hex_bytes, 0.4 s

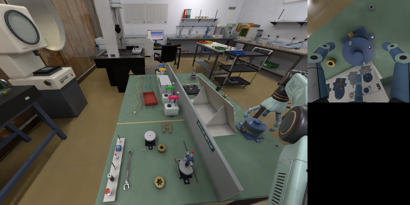R 625 449 412, 0 100 0, -83 0 -56, 122, tips 0 -70 147, 60 35 147, -59 34 147. Base. Camera 571, 0 62 79, 100 0 0

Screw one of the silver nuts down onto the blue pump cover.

9F396D69EA88728A165A080087280375679B8038B479E801800800800
